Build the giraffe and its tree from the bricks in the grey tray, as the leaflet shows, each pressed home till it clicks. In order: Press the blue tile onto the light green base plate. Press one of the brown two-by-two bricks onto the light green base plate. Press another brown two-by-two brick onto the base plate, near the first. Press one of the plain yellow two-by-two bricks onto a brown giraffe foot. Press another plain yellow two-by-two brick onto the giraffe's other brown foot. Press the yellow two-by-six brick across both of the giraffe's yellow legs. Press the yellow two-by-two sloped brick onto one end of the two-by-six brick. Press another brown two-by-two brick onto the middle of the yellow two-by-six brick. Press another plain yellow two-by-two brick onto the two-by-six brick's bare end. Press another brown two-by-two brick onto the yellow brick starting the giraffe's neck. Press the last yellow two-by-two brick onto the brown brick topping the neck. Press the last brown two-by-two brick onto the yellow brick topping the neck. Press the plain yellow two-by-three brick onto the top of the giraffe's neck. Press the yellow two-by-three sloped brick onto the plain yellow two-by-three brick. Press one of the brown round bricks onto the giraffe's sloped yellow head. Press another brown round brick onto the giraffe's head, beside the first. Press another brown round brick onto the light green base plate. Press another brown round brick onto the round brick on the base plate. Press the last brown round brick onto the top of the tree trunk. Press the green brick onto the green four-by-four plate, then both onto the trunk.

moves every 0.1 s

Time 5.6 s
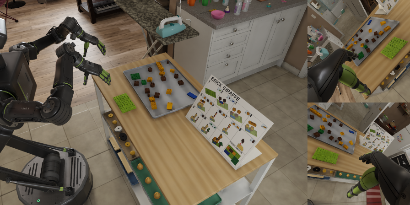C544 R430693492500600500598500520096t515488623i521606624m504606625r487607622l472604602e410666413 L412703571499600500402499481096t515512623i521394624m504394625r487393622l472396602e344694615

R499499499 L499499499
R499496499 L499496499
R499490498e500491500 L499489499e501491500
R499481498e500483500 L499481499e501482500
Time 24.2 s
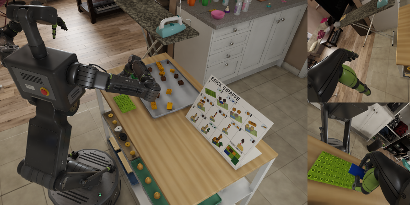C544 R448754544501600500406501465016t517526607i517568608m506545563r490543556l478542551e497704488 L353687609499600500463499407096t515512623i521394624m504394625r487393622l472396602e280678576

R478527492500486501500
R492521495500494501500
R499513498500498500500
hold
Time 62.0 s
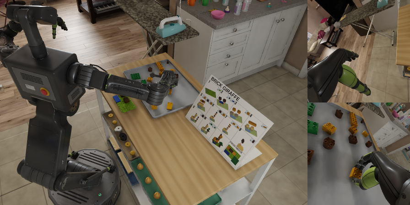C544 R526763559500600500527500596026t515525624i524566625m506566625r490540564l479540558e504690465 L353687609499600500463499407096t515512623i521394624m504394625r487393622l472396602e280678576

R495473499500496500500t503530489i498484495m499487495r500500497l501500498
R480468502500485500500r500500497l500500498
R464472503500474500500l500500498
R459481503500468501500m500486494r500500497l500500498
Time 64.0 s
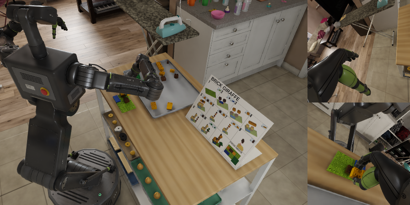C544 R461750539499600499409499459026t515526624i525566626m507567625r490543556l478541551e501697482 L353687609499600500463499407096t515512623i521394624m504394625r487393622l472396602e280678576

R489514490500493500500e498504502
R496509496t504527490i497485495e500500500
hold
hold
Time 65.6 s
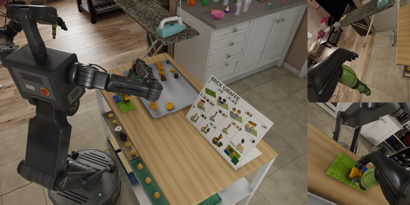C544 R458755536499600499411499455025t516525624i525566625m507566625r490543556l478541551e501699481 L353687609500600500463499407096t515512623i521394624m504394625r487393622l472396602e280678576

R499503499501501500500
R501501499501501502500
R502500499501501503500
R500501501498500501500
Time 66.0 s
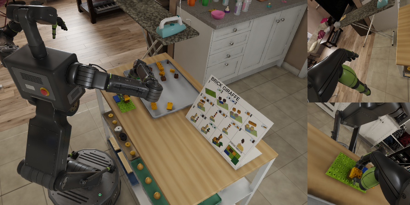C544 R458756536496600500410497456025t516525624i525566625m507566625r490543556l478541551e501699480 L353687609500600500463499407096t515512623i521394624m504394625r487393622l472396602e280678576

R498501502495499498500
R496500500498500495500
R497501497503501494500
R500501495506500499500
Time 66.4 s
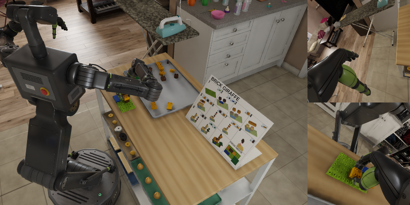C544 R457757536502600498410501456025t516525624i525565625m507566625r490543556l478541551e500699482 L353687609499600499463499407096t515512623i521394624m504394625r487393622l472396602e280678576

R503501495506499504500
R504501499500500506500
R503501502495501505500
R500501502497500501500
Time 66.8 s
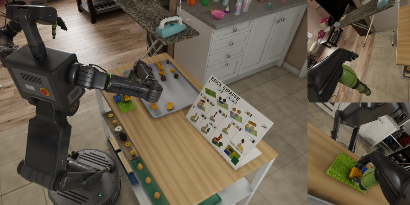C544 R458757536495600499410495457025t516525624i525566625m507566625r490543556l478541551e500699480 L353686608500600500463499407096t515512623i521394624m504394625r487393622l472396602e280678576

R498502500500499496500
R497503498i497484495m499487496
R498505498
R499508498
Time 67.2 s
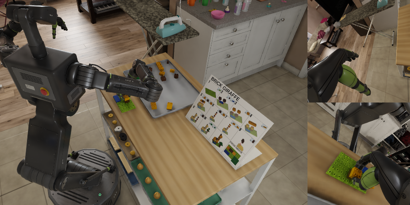C544 R457757536499600500410499456025t516525624i525566625m506566625r490543556l478541551e500699481 L353687609500600500463499407096t515512623i521394624m504394625r487393622l472396602e280678576

R499510498
hold
Rt502530489m499487494
hold
hold
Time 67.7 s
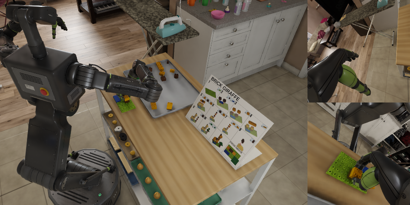C544 R457758536499600500410499456026t516525624i524565625m506566624r490543556l478541551e500700481 L353687609500600500463499407096t515512623i521394624m504394625r487393622l472396602e280678576

R500505499t501516496i498492498m500493498
R500502499t501500500i500500501m500500501
R499500499t500498500i500502500m500502500
R499498499t500496500i501504500m500504500
R500497499t500495500i500508499m500507500r500499502l500499501
R500494499t499496500r500496504l501498505
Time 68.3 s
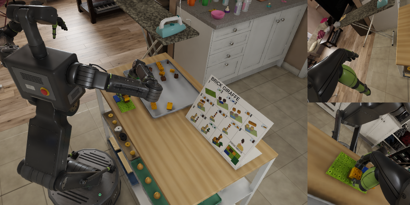C544 R457757536498600499410498456035t516520624i525570626m506570625r490543556l478541551e500700481 L353687609499600499463499407096t515512623i521394624m504394625r487393622l472396602e280678576

R501484502500501500500t499499501i499504500r500499505l500499504
R505475508500504500500t499501500r500499503l501498504
R514476523500515500500r500501504l501499504
R522482537500526500500t500499500i500501500m500502500r500500504l501500504
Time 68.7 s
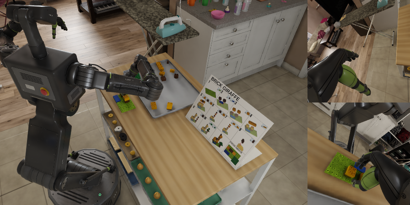C544 R460749541499600499406498466039t515520624i524574625m506574625r490541561l479539556e501697482 L353686609500600500463499407096t515512623i521394624m504394625r487393622l472396602e280678576

R524489541500532499500
R523493538501534499500r500500502e501495505
R522495534501534499500i500501500l500500501e502494501
R521495530501534499500r500499501
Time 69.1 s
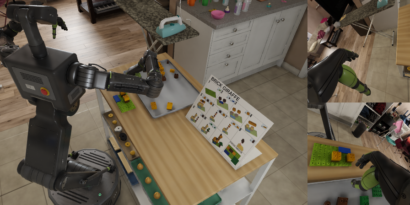C544 R471746559499600499401499515042t515518624i524575625m506576625r490541565l479539559e501695485 L353687609499600499463499407096t515512623i521394624m504394625r487393622l472396602e280678576

R522496528501534499500r500499501
R525496525501535499500
R528497520501535499500
R529497515501534499500
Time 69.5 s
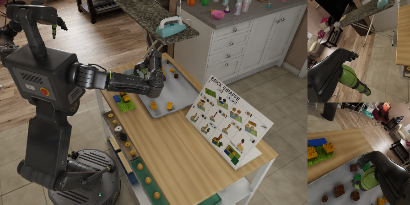C544 R482744570499600500422500562043t515518624i524576625m506576625r490540566l479539560e502694483 L353687609499600500463499407096t515512623i521394624m504394625r487393622l472396602e280678576

R531497509501534499500
R533497505501535499500
R534497499501535499500
R534498494501534500500
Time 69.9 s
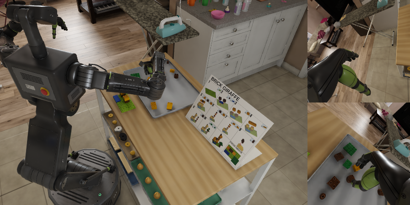C544 R496743573500600500464500593043t515518624i524576625m506576625r490540566l479539560e504691476 L353687609499600500463499407096t515512623i521394624m504394625r487393622l472396602e280678576

R534499489500534500500e504487482
R535499486500534499500
R537497483501534499500
R539499480500534500500
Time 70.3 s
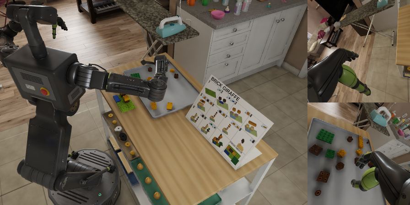C544 R510743568500600500509500600043t515518624i524576625m506576625r490540566l479539560e505686468 L353686609499600500463499407096t515512623i521394624m504394625r487393622l472396602e280678576

R541500479500531500500
R540502480500526500500
R530505485500517499500
R516507491500507499500
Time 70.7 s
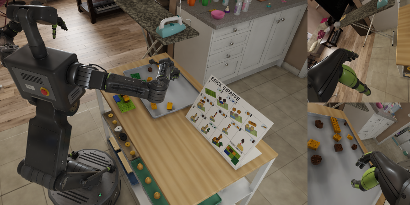C544 R528744560500600500550500587043t515518624i524576625m506576625r490540566l479539560e505685463 L353687609499600500463499407096t515512623i521394624m504394625r487393622l472396602e280678576

R506504496
R501500499
hold
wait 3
R498499499
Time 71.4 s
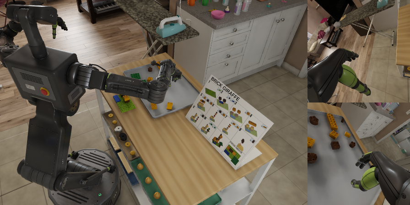C544 R531746559500600500552500585043t515518624i524576625m506576625r490540566l479539560e505685463 L353687609499600500463499407096t515512623i521394624m504394625r487393622l472396602e280678576

hold
hold
hold
B501501500
B506506502
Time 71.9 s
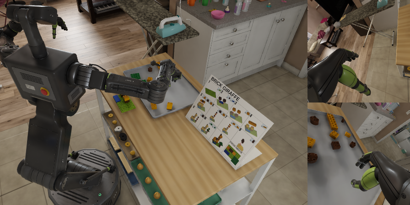C544 R531746559500600500552500585043t515518624i524576625m506576625r490540566l479539560e505685463 L353686609499600500463499407096t515512623i521394624m504394625r487393622l472396602e280678576

R499498500 B513513504
B519519506
B525525508
B530531510
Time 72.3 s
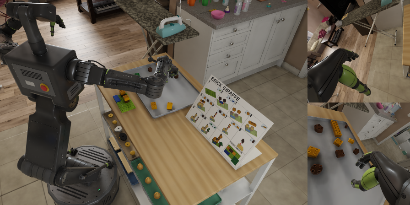C544 R525746571500600500551500586043t515518624i524576625m506576625r490540566l479539560e501685476 L346686618499600500465500406096t515512623i521394624m504394625r487393622l472396602e273678584

B535536511
B539540512
B542544514
B545546515
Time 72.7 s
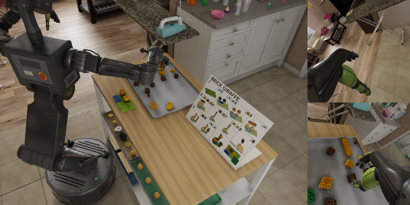C544 R511746599500600500547500588043t515518624i524576625m506576625r490540566l479539560e491685503 L331686639499600500468499405096t515512623i521394624m504394625r487393622l472396602e259678602

B547548515
B547549515
B547550515
B547548515
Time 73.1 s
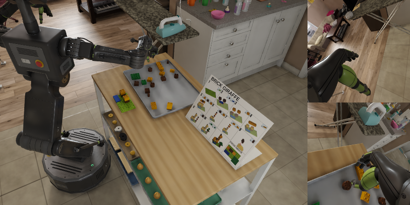C544 R492746633500600500543500590043t515518624i524576625m506576625r490540566l479539560e477685535 L311687665499600499473499404096t515512623i521394624m504394625r487393622l472396602e241678624

B545546514
B542543514
B538540513
B535536511
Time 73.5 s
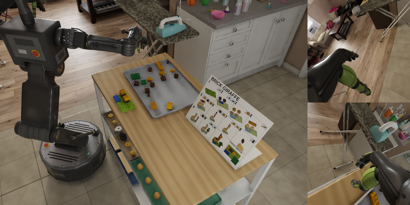C544 R476746660500600500540500592043t515518624i524576625m506576625r490540566l479539560e463685564 L294687684500600499477499403096t515512623i521394624m504394625r487393622l472396602e224678643

B530530509
B524524508
B518519506
B512513504
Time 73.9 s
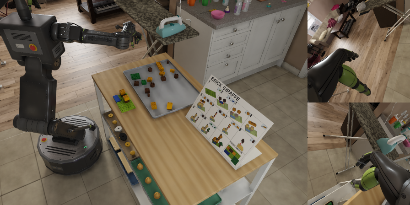C544 R464746679501600500537500593043t515518624i524576625m506576625r490540566l479539560e454685581 L280687698500600499479499402096t515512623i521394624m504394625r487393622l472396602e213678654

B506506502
hold
hold
hold
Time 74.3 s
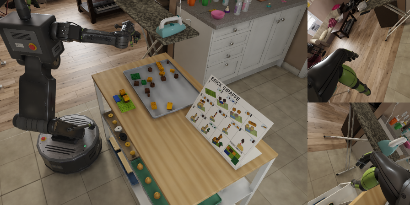C544 R462746682500600500537500593043t515518624i524576625m506576625r490540566l479539560e453685583 L278686700500600499480499402096t515512623i521394624m504394625r487393622l472396602e212678655

hold
hold
hold
hold
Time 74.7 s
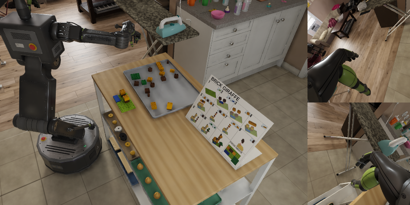C544 R462746682500600500537500593043t515518624i524576625m506576625r490540566l479539560e453685583 L279687700499600499480499402096t515512623i521394624m504394625r487393622l472396602e212678655

hold
hold
Re499505501
R499499500e498510501
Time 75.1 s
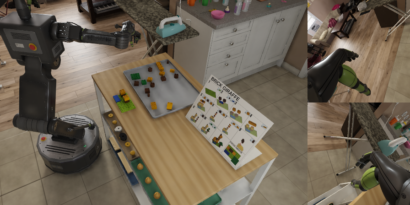C544 R462746682500600500537500593043t515518624i524576625m506576625r490540566l479539560e453685583 L279686700500600499480499402096t515512623i521394624m504394625r487393622l472396602e212678655

Re497514501
Re496517499
Re495518499
Re494520500
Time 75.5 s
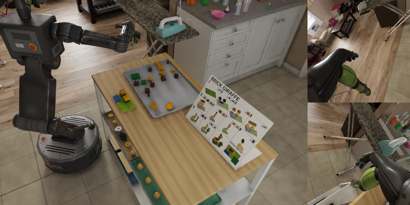C544 R462746682500600500537500593043t515518624i524576625m506576625r490540566l479539560e451692583 L279687700500600499480499402096t515512623i521394624m504394625r487393622l472396602e212678655

R499499499e493521501
Re491523502
Re489525503
R499499499e488526504
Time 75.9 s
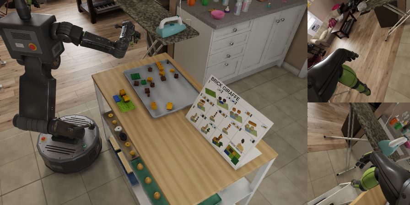C544 R462746682500600500537500593043t515518624i524576625m506576625r490540566l479539560e448702583 L279686700500600499480499402096t515512623i521394624m504394625r487393622l472396602e212678655

Re486527506
Re484528508
R499499499e482527510
R498500499499500500500e482524511
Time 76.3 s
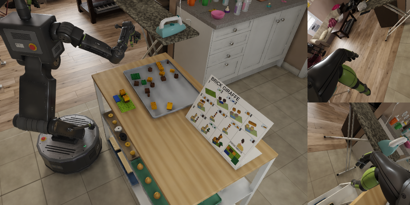C544 R462746682500600500537500593043t515518624i524576625m506576625r490540566l479539560e441714586 L279687700500600499480499402096t515512623i521394624m504394625r487393622l472396602e212678655

R499499499e489514508
hold
hold
R508498491
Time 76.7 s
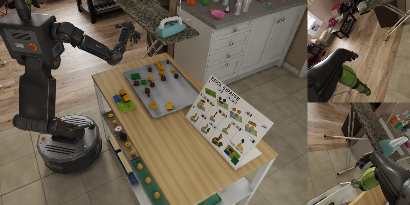C544 R462746682500600500537500593043t515518624i524576625m506576625r490540566l479539560e438718587 L278687700500600499480499402096t515512623i521394624m504394625r487393622l472396602e212678655

R518499481500501500500
R528499471501507500500
R535499464501514500500
R540500459500521500500
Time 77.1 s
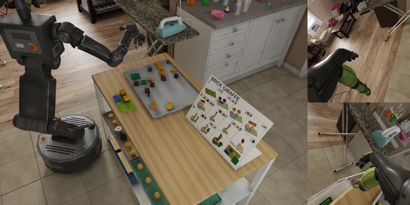C544 R471746672500600500544500590043t515518624i524576625m506576625r490540566l479539560e440715578 L279687700500600499480499402096t515512623i521394624m504394625r487393622l472396602e212678655

R542501456500526500500
R543502456500528500500
R543504456500530500500
R542506456499530499500
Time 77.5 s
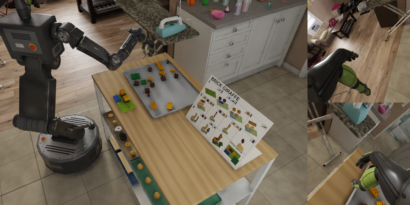C544 R491747654500600501575500566043t515518624i524576625m506576625r490540566l479539560e440715569 L279686700500600499480499402096t515512623i521394624m504394625r487393622l472396602e212678655

R541507456499527499500
R537508461500521500500
R530509468500515500500
R520509478499509499500
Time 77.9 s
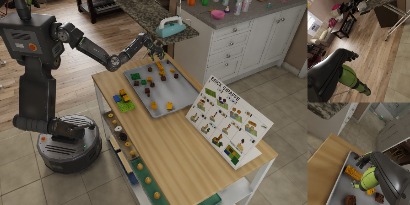C544 R508751636499600501594500535043t515518624i524576625m506576625r490540566l479539560e439716567 L279687700500600499480499402096t515512623i521394624m504394625r487393622l472396602e212678655

R511509488
R504505495
hold
hold
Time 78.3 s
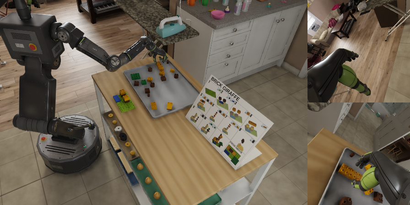C544 R513755631500600500595500530043t515518624i524576625m506576625r490540566l479539560e439716566 L279687700499600499480499402096t515512623i521394624m504394625r487393622l472396602e212678655

R500506500
R501513500
R500515500
R499514500t500506500i500494500m500495500
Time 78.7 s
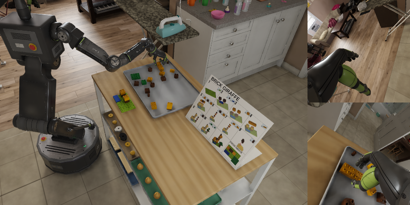C544 R513759632500600500595500530043t515518624i524576625m506576625r490540566l479539560e438717567 L279687700499600499480499402096t515512623i521394624m504394625r487393622l472396602e212678655

R499511499t500512500i500488500m500489500
R499506499t500512500i500488500m500489500
Ri500495500m500492500
Rt501511497i499496498m500498498r500500499l500500499
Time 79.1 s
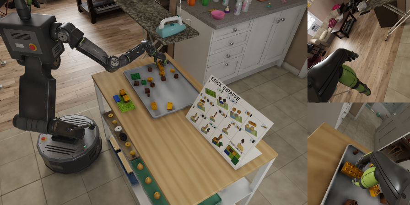C544 R514763632500600500595499530028t515525625i524567626m506568626r490540566l479539560e438718568 L279686700500600499480499402096t515512623i521394624m504394625r487393622l472396602e212678655

Rt502523492i498490496m499493496r500500497l500500497
R498499499t503532487i498485495m499488494l501500497
R499486498t503530488r500500497
R498473495500499500500t504530488i498482495m500484494r500500497l501501498
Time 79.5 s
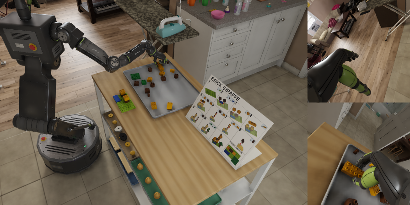C544 R513761631500600500595500530026t515528624i524568625m506569625r490540563l479539557e438718567 L279687700499600499480499402096t515512623i521394624m504394625r487393622l472396602e212678655

R493467479l500500498
R486470460500499500500r500500497l500500498
R481478447501498500500r500500497l500500498
R479486440500497500500
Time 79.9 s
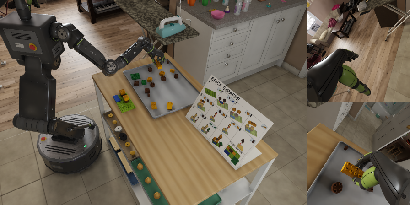C544 R509750620501600500595499532025t515527624i524567625m507568625r491540560l479540555e434717553 L279686700500600499480499402096t515512623i521394624m504394625r487393622l472396602e212678655

R478491438500497501500t504531488r499501498l500501498
R476492438500497501500
R472493439500497500500
R468494442500497500500r500501499l500501499
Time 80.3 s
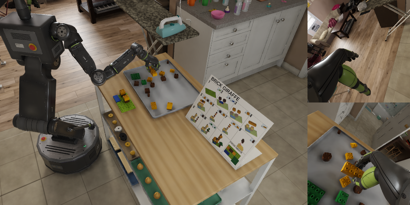C544 R498746590501600501593499537025t515527624i524567625m507568625r490541557l478541552e418721535 L279686700499600499480499402096t515512623i521394624m504394625r487393622l472396602e212678655

R463495444499497501500
R459496447499497501500
R455497450500497501500r500501499l500500499
R453498454500497500500
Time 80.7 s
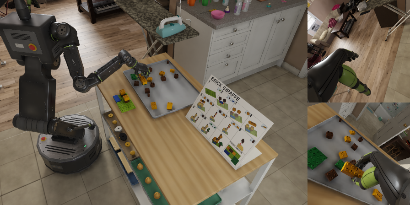C544 R480744566501600501591499541025t515527624i524567625m507568625r490542556l478542551e396722521 L279686700500600500480499402096t515512623i521394624m504394625r487393622l472396602e212678655

R451499456500497500500
R451500458500497501500e439497490
R456504463e447504502
R465509471500499501500e457510512
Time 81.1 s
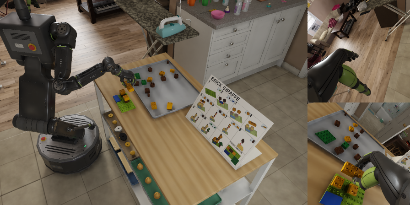C544 R460744548502600501590498544025t515527624i524567625m507568625r490542556l478541551e371721517 L278686700500600500480500402096t515512623i521394624m504394625r487393622l472396602e212678655

R479514483501499501500e475515517
R491515493e490516518
R498510499e498511511
Re500503504
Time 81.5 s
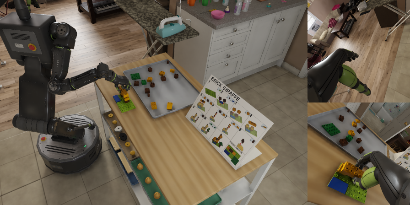C544 R454750543501600502589498545025t515527624i524567625m507568625r490542556l478541551e363727524 L278686700500600500480500402096t515512623i521394624m504394625r487393622l472396602e212678655

hold
hold
hold
hold
R501500501
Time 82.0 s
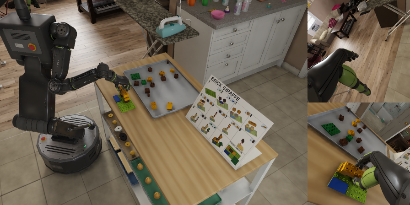C544 R454750544501600501589498545025t515527624i524567625m507568625r490542556l478541551e364727524 L278686700500600500480500402096t515512623i521394624m504394625r487393622l472396602e212678655

R502500502
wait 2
R500500500
Rt505531488r500501500
R500501501500501500500
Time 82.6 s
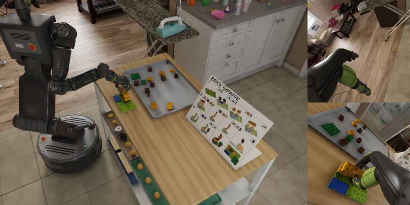C544 R454750544501600501589499545025t515527624i524567625m507568625r490542556l478541551e364727524 L278686700500600500480500402096t515512623i521394624m504394625r487393622l472396602e212678655

R501504503500502499500e500508509
R501506504500503499500e500512514
R501505503e501511512
R500503502e501508510
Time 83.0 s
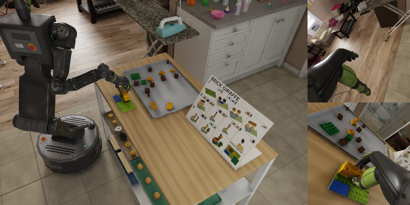C544 R455752545502600502591497542025t516527624i524567626m507568625r490543556l478541551e364731529 L278686700500600500480500402096t515512623i521394624m504394625r487393622l472396602e212678655

R499501501499501500500e501507509
R499501500500501499500e500507510
R499501499502499498500e497507510
R500502498e500506509
